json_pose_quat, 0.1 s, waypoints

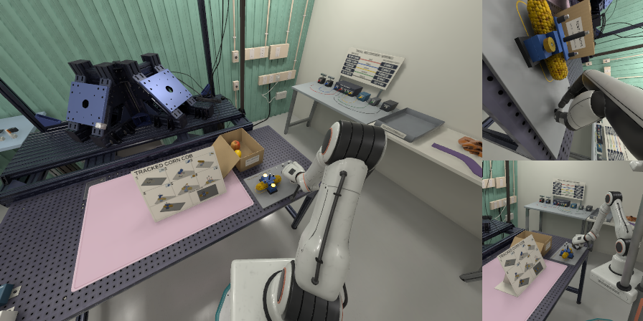R 659 -200 40, 35 -47 -81, 81 58 2, 2, tips 21 50 176, 22 83 178, 10 64 89, -14 61 80, -31 60 72. Base. Camera 23 153 848, 71 -2 -70, -3 -100 0
{"arm": {"position": [0.659, -0.200, 0.040], "rotation": [0.279, 0.438, 0.844, -0.136], "gripper": 0.002, "thumb": [0.021, 0.050, 0.176], "index": [0.022, 0.083, 0.178], "middle": [0.010, 0.064, 0.089], "ring": [-0.014, 0.061, 0.080], "little": [-0.031, 0.060, 0.072]}, "base": [0.000, 0.000, 0.000]}

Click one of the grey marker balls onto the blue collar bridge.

{"arm": {"position": [0.660, -0.200, 0.039], "rotation": [0.276, 0.441, 0.844, -0.134], "gripper": 0.000, "thumb": [0.022, 0.057, 0.174], "index": [0.023, 0.075, 0.175], "ring": [-0.014, 0.060, 0.080]}}
